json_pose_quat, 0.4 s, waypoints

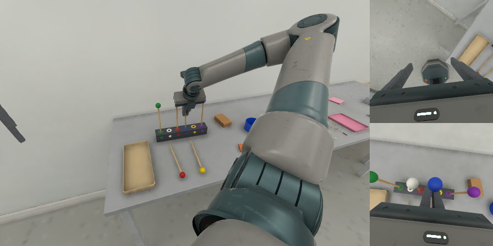R 476 -626 143, 38 -34 -86, -66 -75 0, 6. L 602 -12 321, 0 0 -100, 0 -100 0, 128. Camera 104 -75 581, 45 -66 -60, -83 -56 0
{"right": {"position": [0.476, -0.626, 0.143], "rotation": [0.094, 0.903, -0.341, 0.243], "gripper": 0.006}, "left": {"position": [0.602, -0.012, 0.321], "rotation": [0.001, -1.000, 0.000, 0.001], "gripper": 0.128}}

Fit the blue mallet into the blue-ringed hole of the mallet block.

{"right": {"position": [0.477, -0.626, 0.131], "gripper": 0.000}}
